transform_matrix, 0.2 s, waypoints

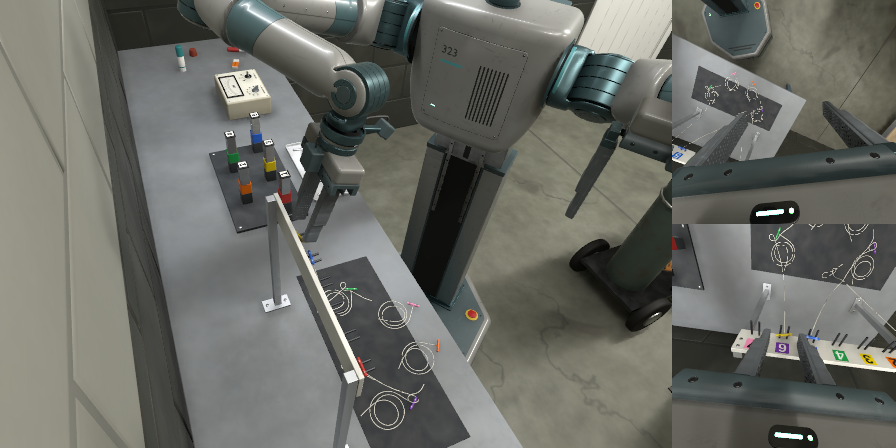R 586 -96 331, 25 -17 -95, 57 82 0, 46. L 472 341 494, 0 0 -100, 0 100 0, 128. Camera 1043 224 921, -60 -34 -72, -54 84 5
right matrix: -0.784 0.570 0.246 0.586 0.544 0.822 -0.169 -0.096 -0.298 0.002 -0.954 0.331; gripper: 0.046
left matrix: -1.000 0.001 -0.002 0.472 0.001 1.000 -0.003 0.341 0.002 -0.003 -1.000 0.494; gripper: 0.128

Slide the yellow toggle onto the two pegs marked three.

right matrix: -0.784 0.570 0.245 0.587 0.545 0.821 -0.169 -0.097 -0.298 0.001 -0.955 0.328
left matrix: -1.000 0.001 -0.001 0.472 0.001 1.000 -0.002 0.341 0.001 -0.002 -1.000 0.494
